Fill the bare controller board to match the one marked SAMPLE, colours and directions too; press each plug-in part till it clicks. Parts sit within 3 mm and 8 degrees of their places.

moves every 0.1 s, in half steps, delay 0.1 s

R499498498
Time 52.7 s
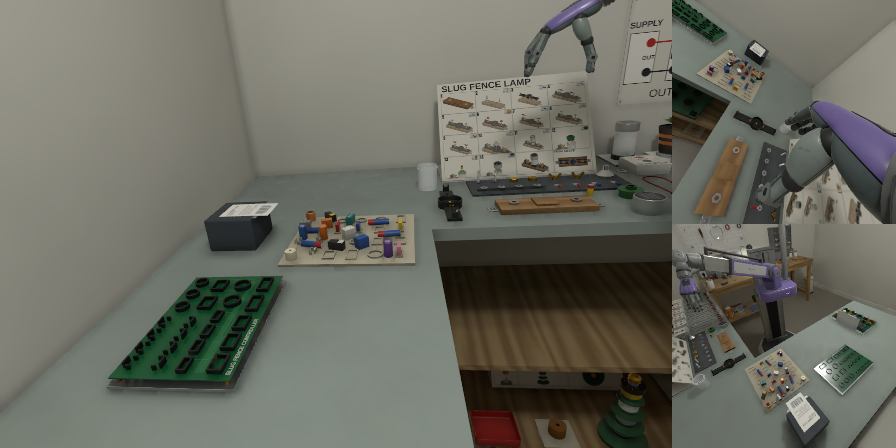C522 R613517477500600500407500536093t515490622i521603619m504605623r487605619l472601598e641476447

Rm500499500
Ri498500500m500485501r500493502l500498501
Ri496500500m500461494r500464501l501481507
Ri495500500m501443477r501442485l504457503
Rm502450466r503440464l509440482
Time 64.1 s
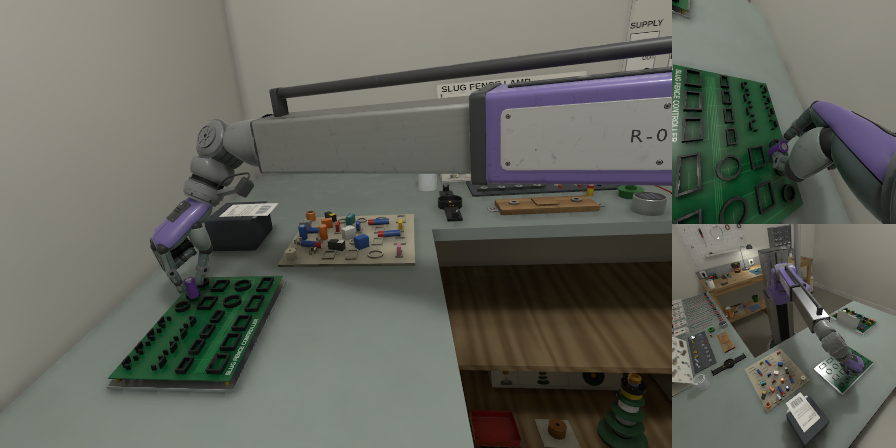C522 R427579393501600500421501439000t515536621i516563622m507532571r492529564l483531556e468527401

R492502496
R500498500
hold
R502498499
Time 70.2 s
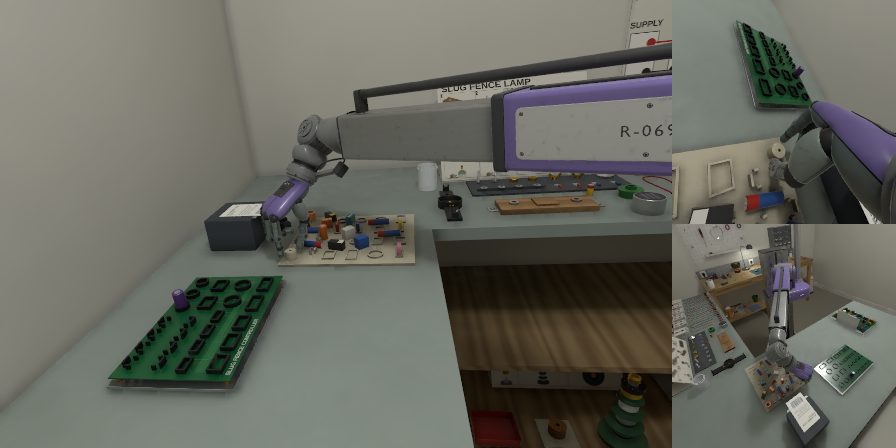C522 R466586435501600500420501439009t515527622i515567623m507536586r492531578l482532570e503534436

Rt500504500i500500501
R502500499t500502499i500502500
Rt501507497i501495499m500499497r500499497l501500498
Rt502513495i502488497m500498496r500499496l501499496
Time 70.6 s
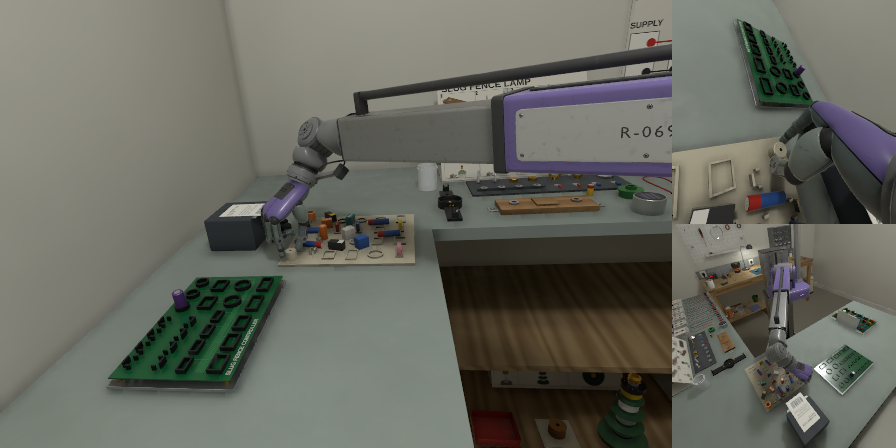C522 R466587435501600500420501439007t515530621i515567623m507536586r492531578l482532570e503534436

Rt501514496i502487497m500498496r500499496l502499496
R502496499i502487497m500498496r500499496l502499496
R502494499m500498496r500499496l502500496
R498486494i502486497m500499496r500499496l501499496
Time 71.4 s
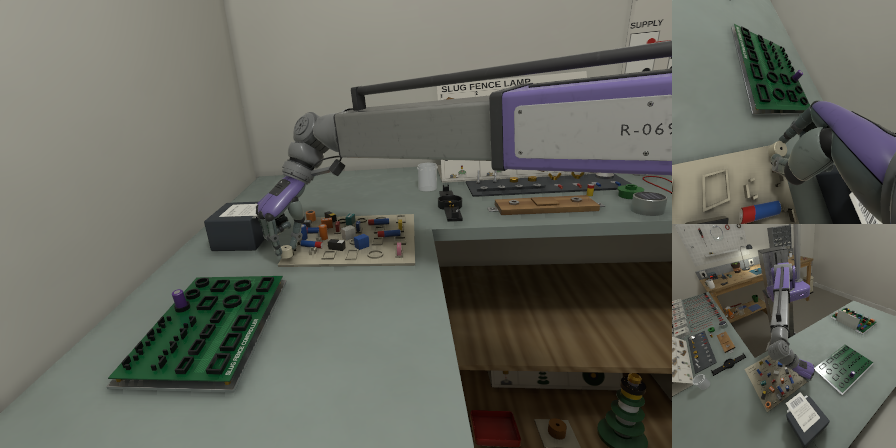C522 R462583429501600501420501439002t515532621i516565623m507532576r492529569l484530560e499530429

R446484409m500499496r500500496l500500498
R451486416499500503500
R459490428m500500497r500500497l500501499
R474498452
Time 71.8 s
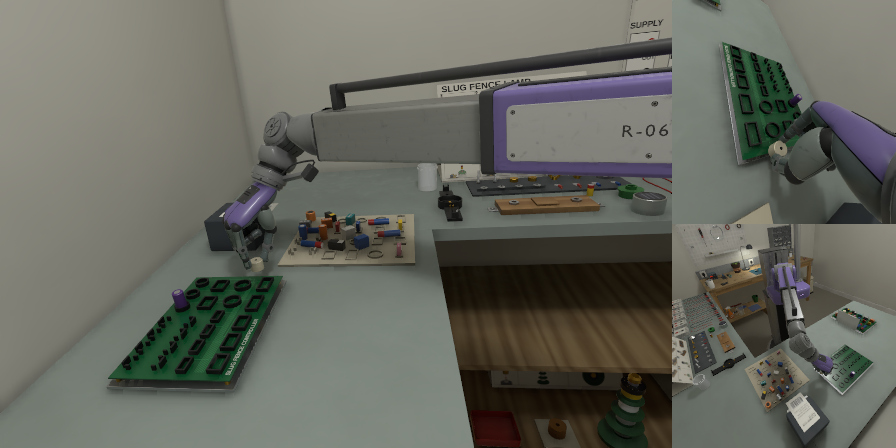C522 R451580411500600501420501439001t515532621i516566623m507532572r492528565l483530557e490528414

R484502472
R493502487
hold
hold
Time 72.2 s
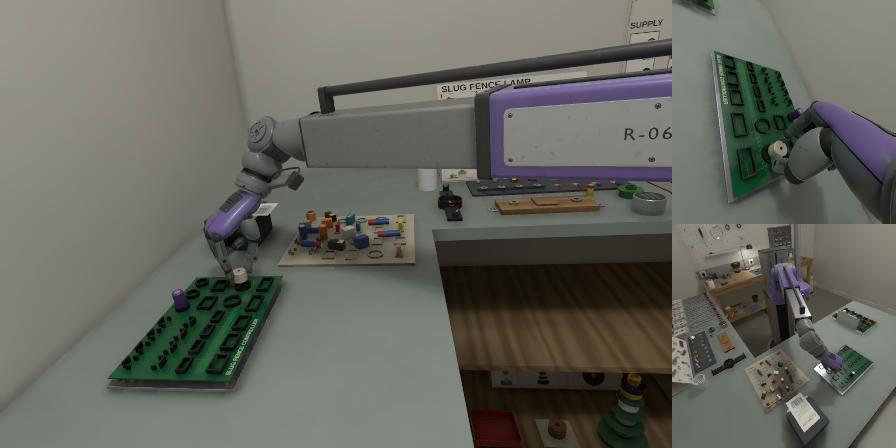C522 R448581405500600500420500439001t515532621i516566623m507532571r492528564l483531556e488529410

hold
R504500501
R505502502498500501500
R505502502
R504502501
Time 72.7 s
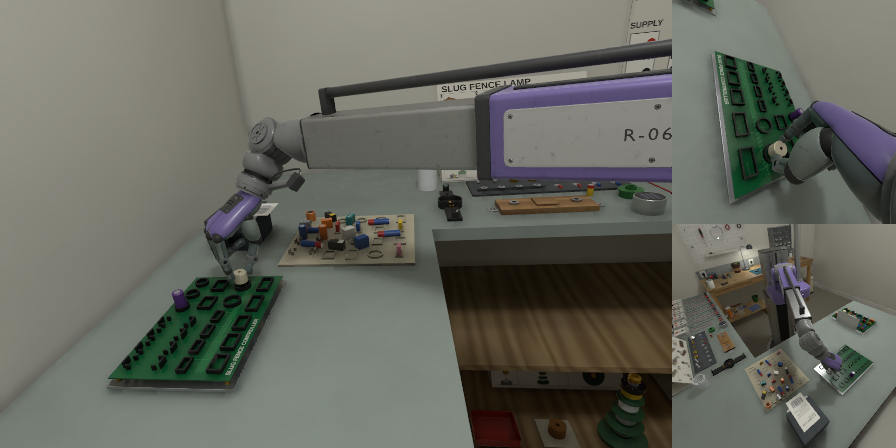C522 R448581405500600499420500439001t515532621i516566623m507532571r492528564l483531556e489530411

R502508499
R502512499
R502508499
hold
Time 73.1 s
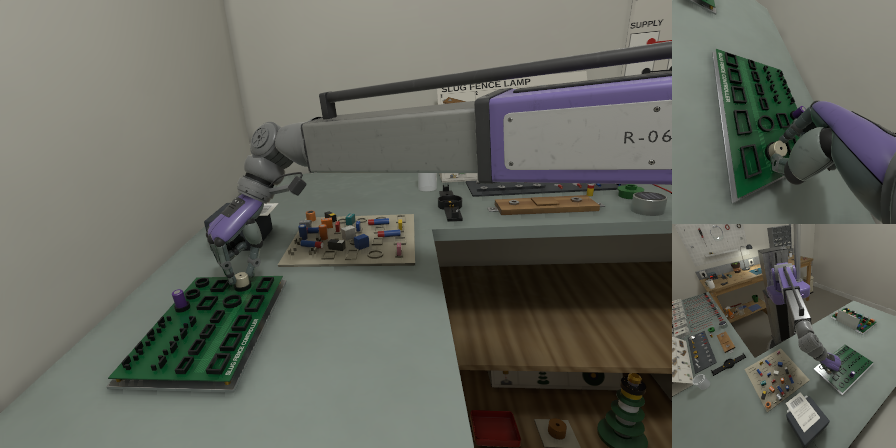C522 R448584405500600499420500439001t515532621i516566623m507532571r492528564l483531556e489532411

hold
R503502501t503516494i502482495m500501500r499501499l501500501
R503508501t504525489i504472491
R503514501t504526488i504471490
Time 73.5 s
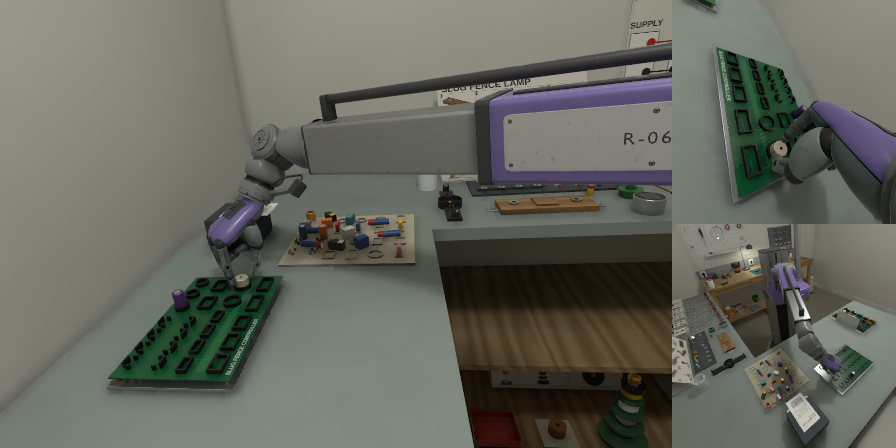C522 R448584405500600499420499439001t515533621i516565623m507532570r492529564l483531557e489532411

R501520502t504527488i505470490
Ri505470489m500500499
Rt503526488r500500498
hold
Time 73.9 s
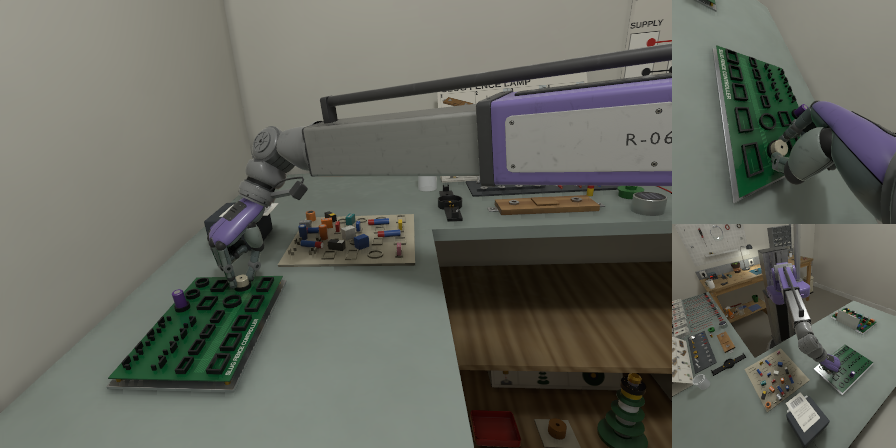C522 R448585406499600499420499439000t516534620i517566623m507533570r492529564l483531557e489533411

hold
R501506497t502520492i502477493r500500499
R499496498t501507498i501492499l500500501
R499494498t501500500i501500500r499500500l500500501
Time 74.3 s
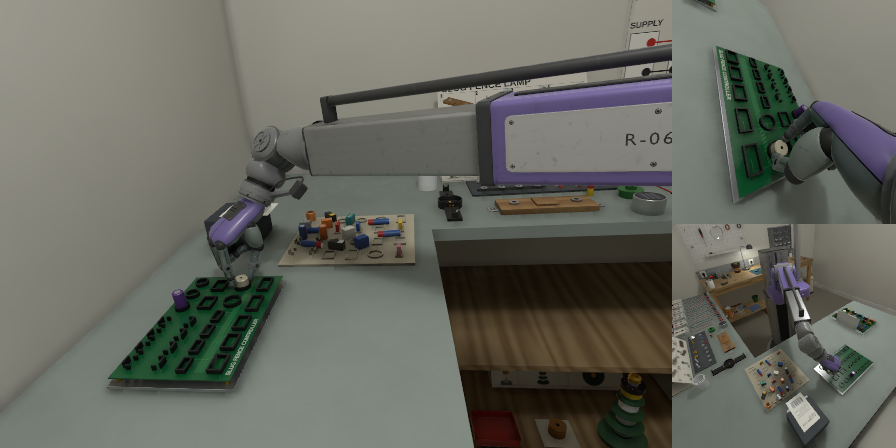C522 R448584405500600499420499439001t515533621i516566623m507533570r492529564l483531557e489532411

Rt501500499i501501500r499500500l501500500
Rt500500499i500501500r500501500l501500500
R502492499i500501500r500500499
R502478499t500501500i500502500
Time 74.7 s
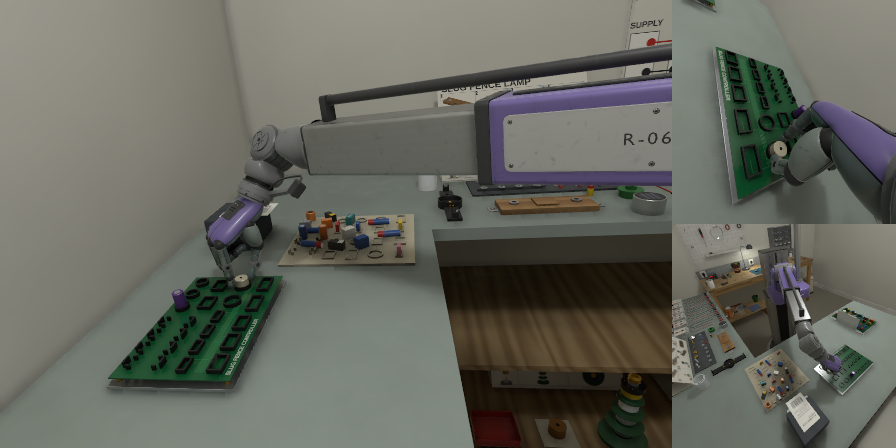C522 R448584405500600499420500439005t516530621i517567623m507533570r492529565l483531557e488531411

R508466506500498500500
R539474531500490500500t500499500i500501500m500500502r500500501l500500502
R570486560500480500500t500499500i499497499m500501508r500500503l500499505
R590494580500472500500m500501511r499501509l500501507
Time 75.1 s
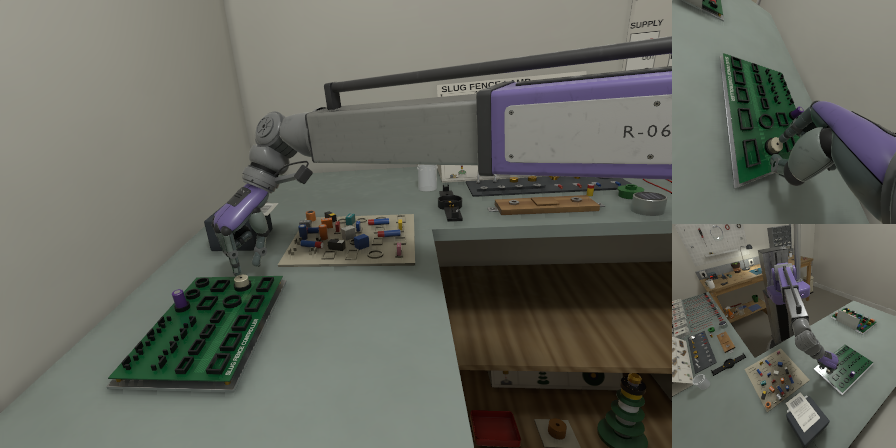C522 R456579412500600500425500433005t516530621i517568623m507533573r492529566l483531558e494527418

R596498585500466500500t499499501i499498500m500502510l500501510
R601498587499462498500i499500500m499502506
R599498586501464497500m499503505r500501503l500501504
R590500580501468497500m500502505r500501503l500501502
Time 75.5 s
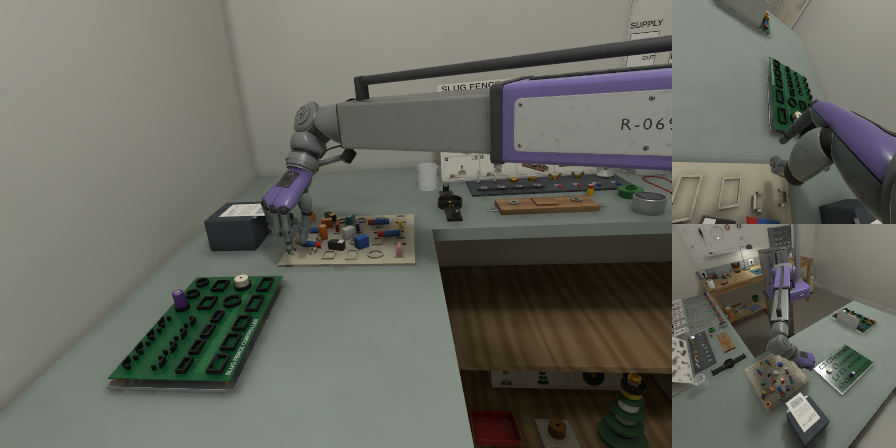C522 R476579430499600500445500417006t515529622i515566623m506535583r491530575l482531567e506527437

R575502567499474498500l500501502
R556502550499484498500m500500502r500501502l500501502
R537502531501492497500l500501502
R520502514l500500502
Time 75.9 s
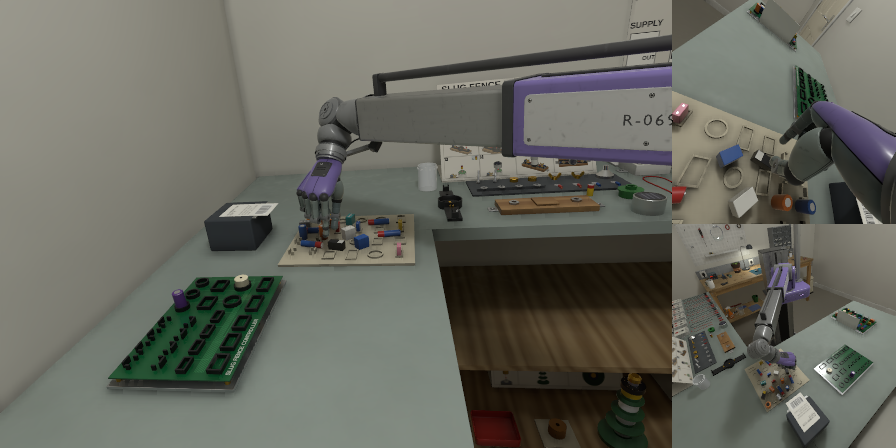C522 R489579441500600500456500410007t515529622i515566623m506536587r491531578l482533569e513528448

hold
R500498500500498500500
R500498500
hold
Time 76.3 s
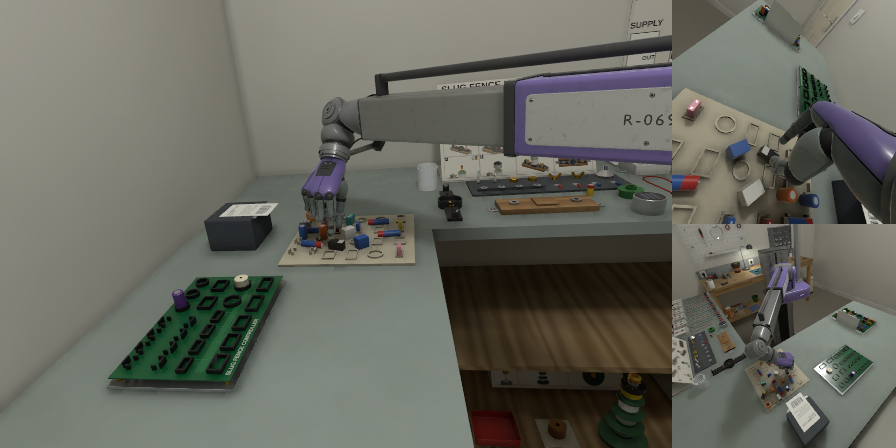C522 R489580442500600500457500410007t515529622i515566623m506536587r491531578l482532570e513528449

R501500497
R501510497502502499500
R499522498502504499500
R500528500
R502526499t500502500i500498500
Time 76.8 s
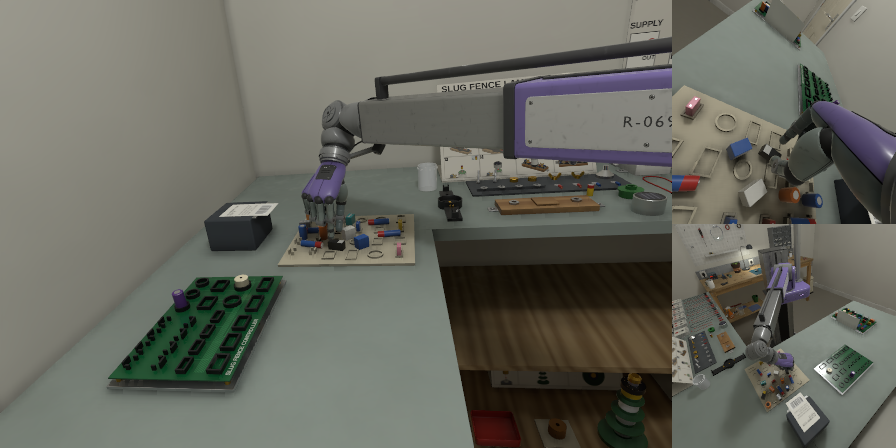C522 R489583441501600500456501410007t515529622i515566623m506536587r491531578l482532570e513531448

R502518499t500505500i501495499
R502508499i501495499
R502504499t500504500i500498500
R502502499t500504500i499502500
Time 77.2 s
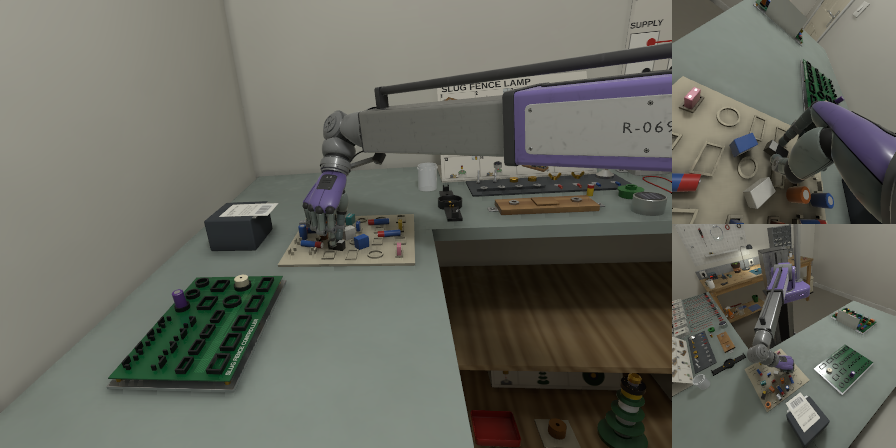C522 R489587442500600501456501410001t515533622i516562622m506536587r491531578l482532570e513534448

Rt500499500i499506501
Rt500505498i500499500m500500499r500500498
Rt502514495i502488497m500498496r500499496l501499497
Rt502518494i503482496m500498496l502499496
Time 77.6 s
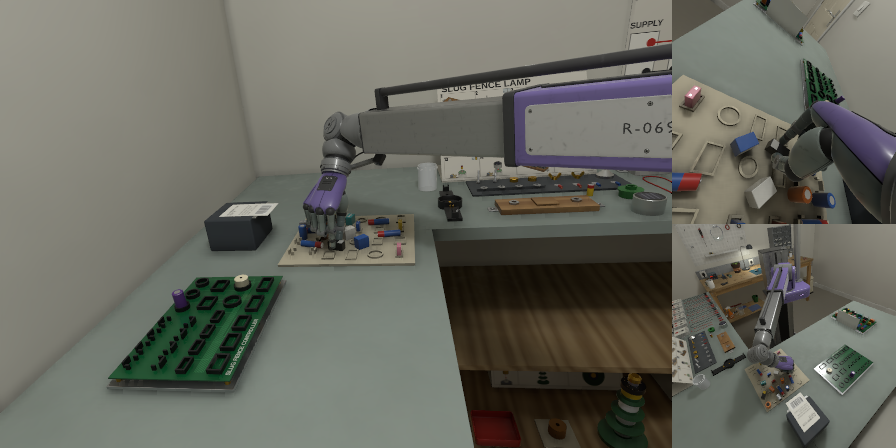C522 R489587442500600501456501410000t515536621i515564622m506536586r491532578l482532570e513534448

Rm500498496r500499496
R501494497m500498496r500499496l502500496
R497486491500504500500i502486496m500498496r500499496l501499496
R488478479500510500500t502516493m501499496r500499496l501499496
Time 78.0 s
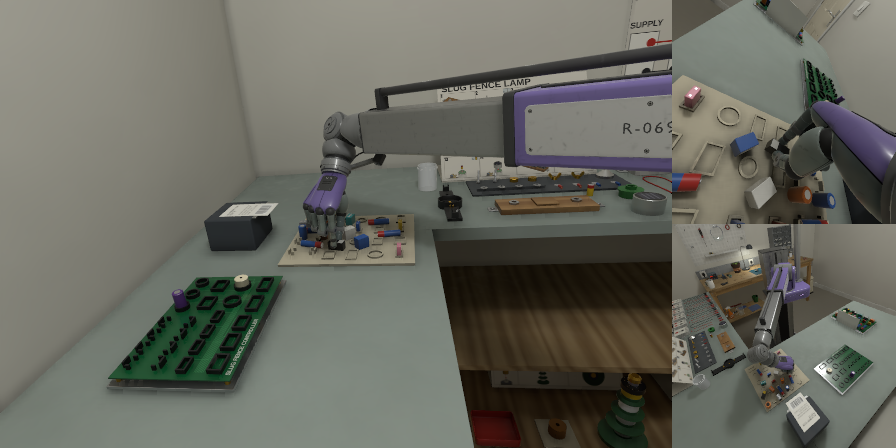C522 R489587441501600501455501411000t515537622i516561622m506533581r492530573l483531564e513533447

R470478451501526502500m501499496r500499496l501499496
R453482423501546502500m500499496r500499496
R447486411500560500500m500499496r500499496l500500498
R447488411501566502500m500499496r500499496l500501498
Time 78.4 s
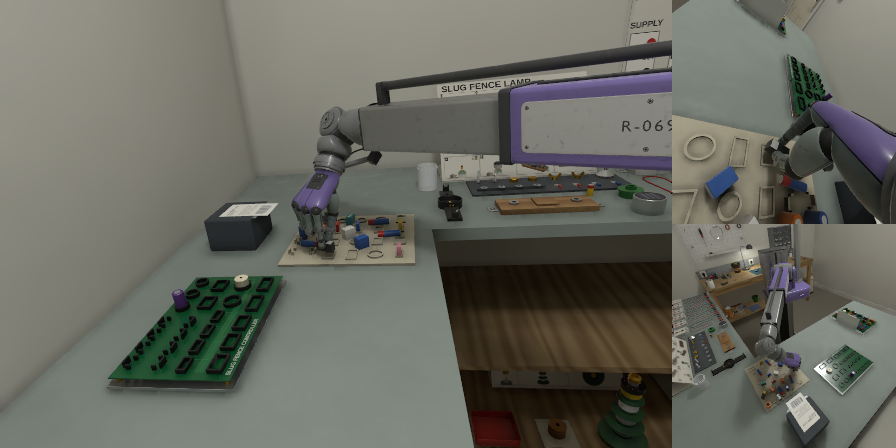C522 R481583429501600501435501424000t515537622i516561622m507532576r492529569l484530560e513530431

R447490411499570503500
R448490414499570503500i501487496m500500497r500500496l500501499
R447492413501570502500
R446492409501568502500
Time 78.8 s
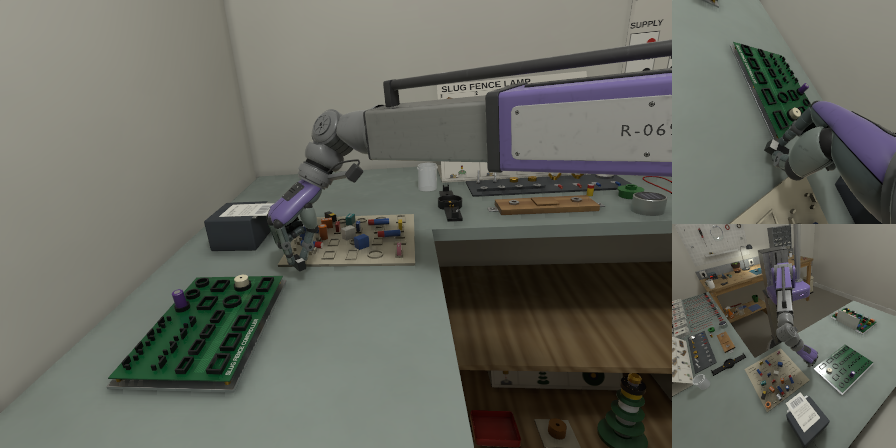C522 R469581411501600500406501466000t515537622i516561622m507532572r492528566l483531557e512529404

R447492411501562504500t503517493m500501498r500501498l501500500
R450494420501552504500
R465498443501534502500
R478504463501520502500
